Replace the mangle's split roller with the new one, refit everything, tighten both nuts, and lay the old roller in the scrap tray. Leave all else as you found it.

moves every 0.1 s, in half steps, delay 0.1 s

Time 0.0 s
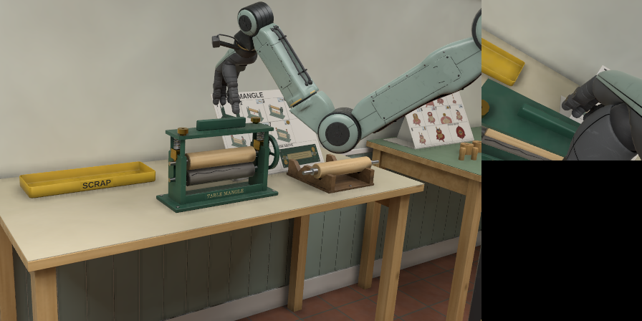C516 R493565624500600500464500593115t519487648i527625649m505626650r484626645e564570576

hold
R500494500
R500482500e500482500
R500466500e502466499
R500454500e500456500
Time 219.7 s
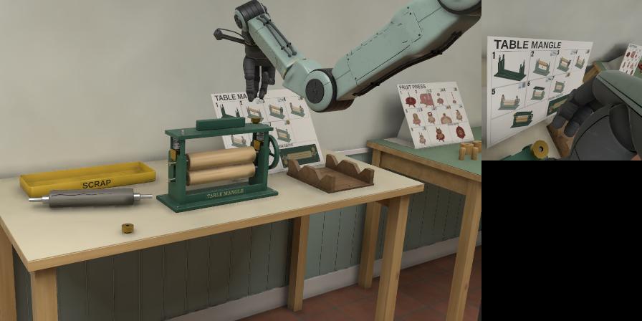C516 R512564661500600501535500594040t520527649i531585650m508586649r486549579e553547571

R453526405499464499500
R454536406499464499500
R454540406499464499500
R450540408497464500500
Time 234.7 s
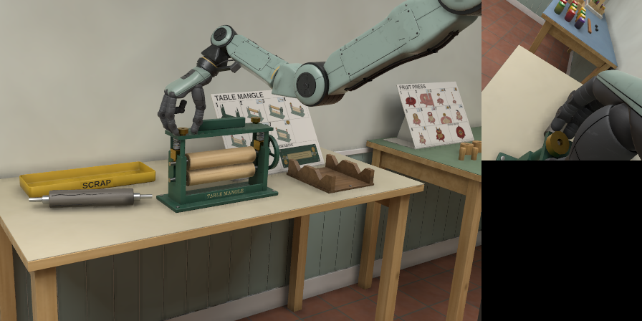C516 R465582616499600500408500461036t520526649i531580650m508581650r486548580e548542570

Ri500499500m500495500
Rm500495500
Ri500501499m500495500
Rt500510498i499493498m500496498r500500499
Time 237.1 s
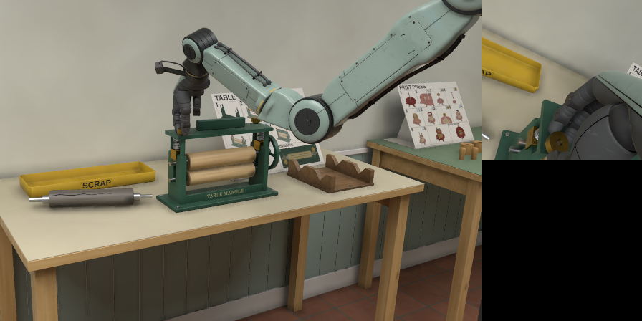C516 R465582616500600500484500599019t518536647i532574650m508573649r486552567e542557545

R501500499500556500500t508525492i496485495m500489496
R501500499501556499500t509529490i497483494m500487494
R500500500501556499500t510533488i497482493m499485493
R500500500499556499500t512533488
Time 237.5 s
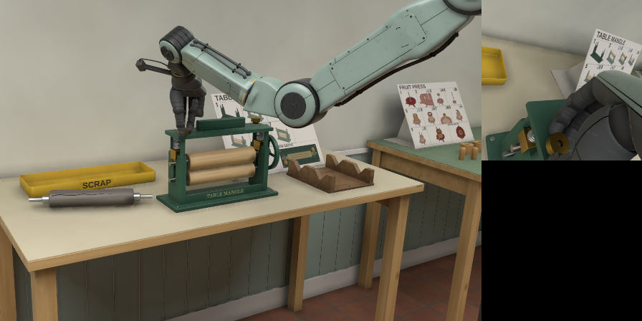C516 R464582616500600501526499597019t515535647i531573650m509574649r486552567e534548546

R501500499499554499500t511527491i497486495m499487494
R501500499500540500500t506510498i499495499m500494498
R501498499500526500500t502499500i500501500m501500500
Rm501500500
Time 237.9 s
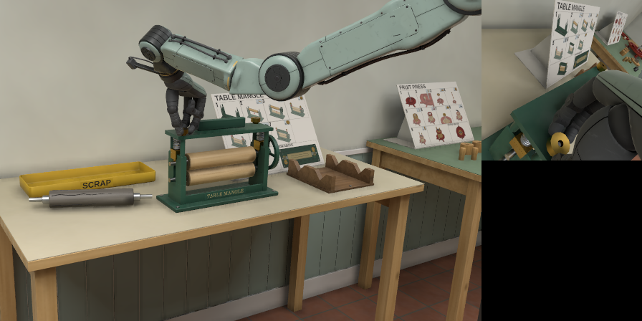C516 R464582616500600501559499581018t511536647i531572649m508574649r486552567e525535549

R500500500499504501500t503499500i499501500m500501500
Rt502499500i499501500m500501500
Rt501498500i499502500m500503500
Rt503494501i500508500m500508500r500499503
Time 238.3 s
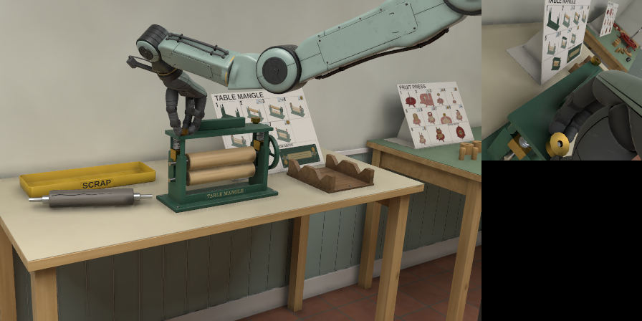C516 R464582616500600500564500577023t513533647i531574650m509576650r486552567e524532550

Rt505491501i500513499m500511499r500499506
Rt505494501i500511500m500508500r500499506
Rt503498501i500505500m500503500r500499506
Ri500500501r500499506
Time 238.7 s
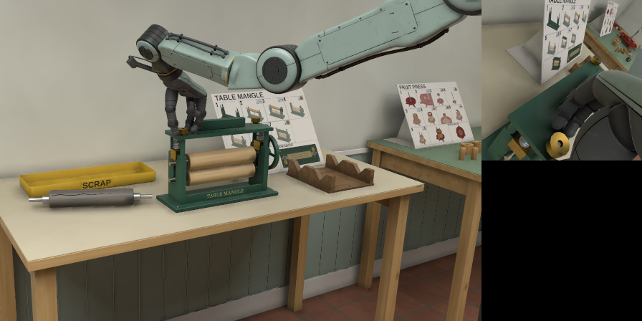C516 R464582616500600500564500577041t518525648i531586649m509586649r486551572e524532550

Rr500498505
Rt501501500i500499500r500498504
R499502499r500499502
hold
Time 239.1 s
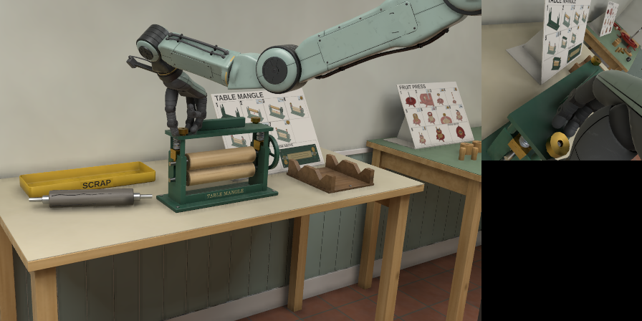C516 R464582616500600500564500577041t519526649i531586650m509586649r486549579e524532550

hold
hold
R500474500t500497500i500504500m499504500
R500446497t500493500i500508500m499507500
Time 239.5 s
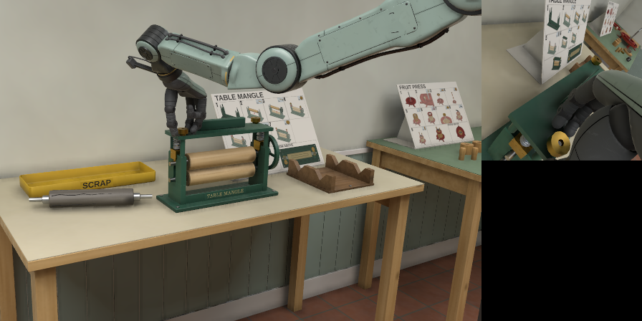C516 R464582616500600500564500577040t519526649i531586650m509586649r486548580e524532550

R498434484500492500500t500490500i500510500m500510500
R499442469501482499500t500491500i500508500m500508500
R499470449501470499500
R496498435499462499500
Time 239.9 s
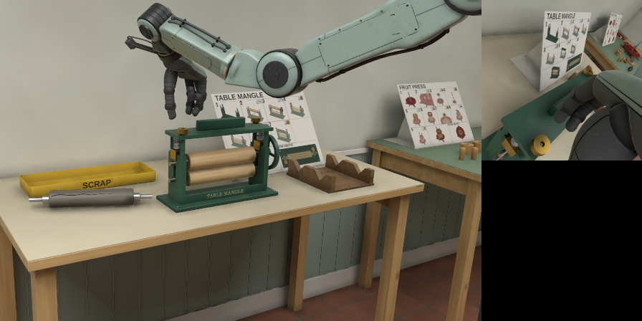C516 R464569611499600501556500583061t519517649i531596650m508596650r486548580e524534548

R495518424499456499500
R495530412499448499500
R495544407500446500500
R495558412500448500500
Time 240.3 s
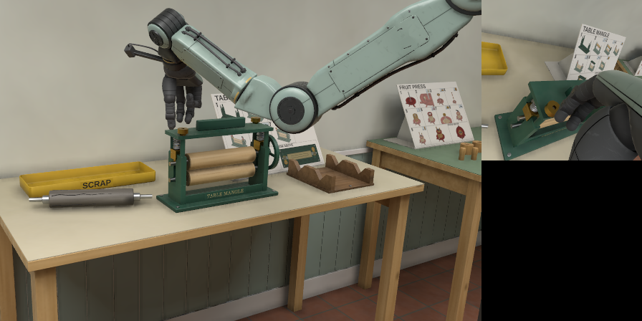C516 R463573593500600500522500597063t519515649i531597650m508597650r486548580e531551536

R496574427500456500500
R496588444500466500500
R498596459499476499500
R498602473497484500500
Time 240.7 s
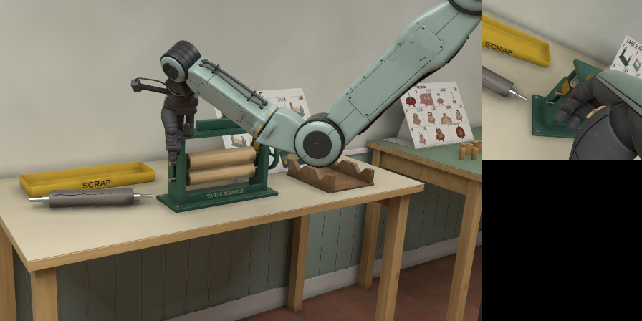C516 R462591578500600501491499600063t519515649i531597650m508597650r486548580e544565526

R500596486499490501500
R501584493
R501556499
R501524501
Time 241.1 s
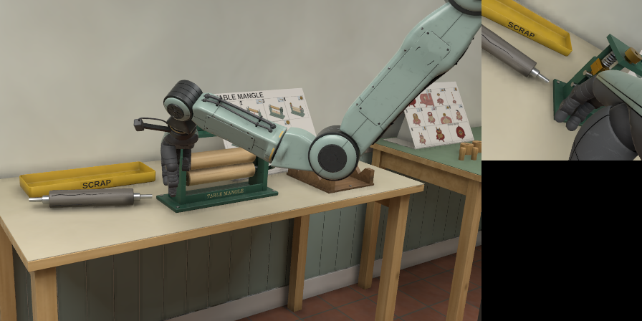C516 R462611575501600500485500599063t519515649i531597650m508597650r486548580e551571523

R501504501
hold
hold
B502500499
B509500496
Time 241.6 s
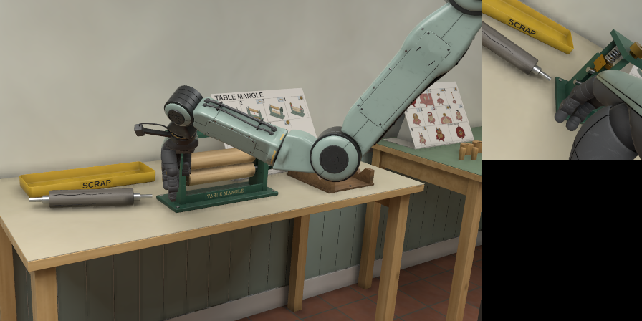C516 R462612575500600500485500599063t519515649i531597650m508597650r486548580e552571523

B519500494
B529500496
B537501497
B544501494
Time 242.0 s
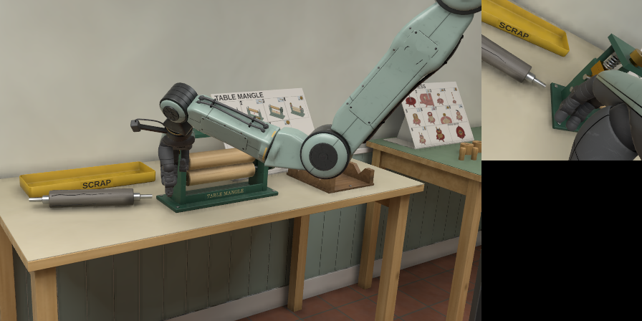C516 R458611583499600500489500599063t519515649i531597650m508597650r486548580e545572527

B550501489
B554501486
B557501483
B558501480
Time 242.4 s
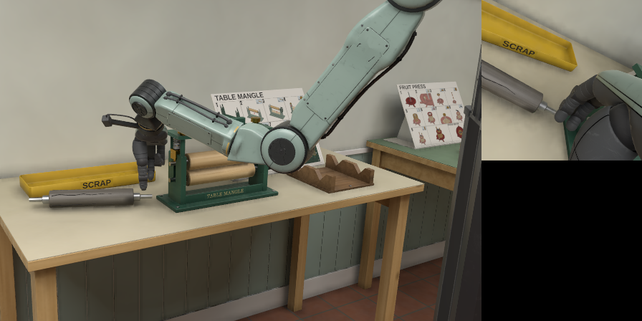C516 R440612595500600500494500600063t519515649i531597650m508597650r486548580e525572534

B557501479
B555501479
B551501479
B545501480
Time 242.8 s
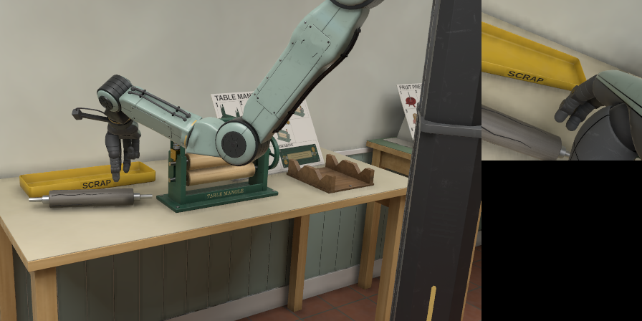C516 R420612611500600500500500600063t519515649i531597650m508597650r486548580e501571545

B537501482
B529501485
B521501489
B511501493
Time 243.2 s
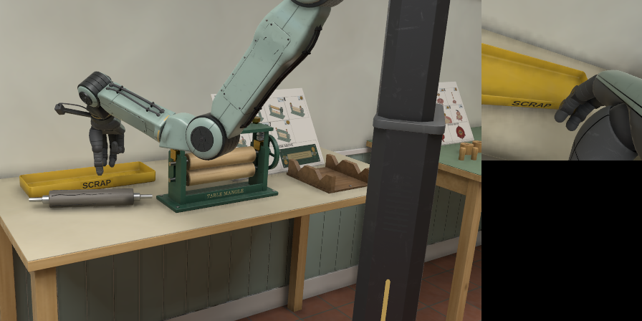C516 R408612623500600500505500600063t519515649i531597650m508597650r486548580e486571553

hold
hold
hold
hold
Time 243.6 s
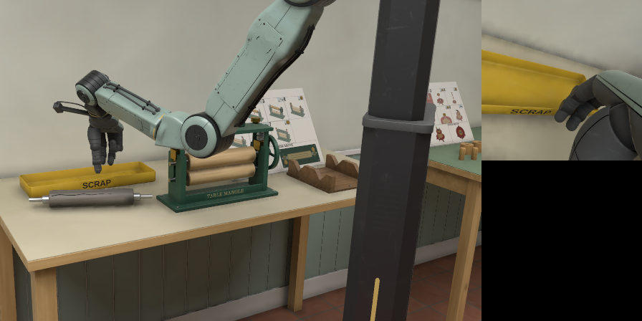C516 R407612626500600500506500600063t519515649i531597650m508597650r486548580e484571555

hold
hold
hold
hold
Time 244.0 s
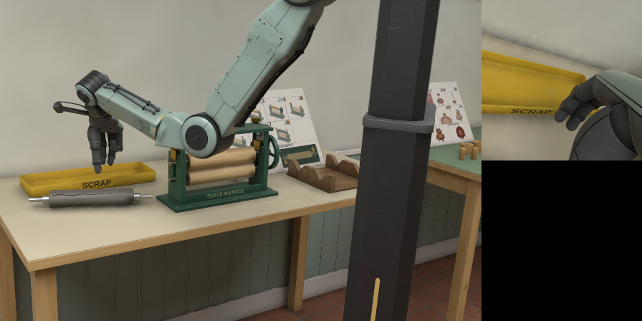C516 R407612625500600500506500600063t519515649i531597650m508597650r486548580e484572555

R496506483500490500500 B500500500
R490514466500480500500
R485524451500472500500
R484534443500468500500
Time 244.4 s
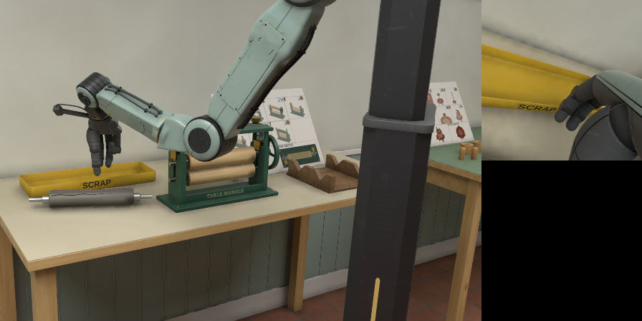C516 R406613622500600500499500600063t519515649i531597650m508597650r486548580e486573553

R489536453500474500500
R493532470499482502500
R495518485
hold
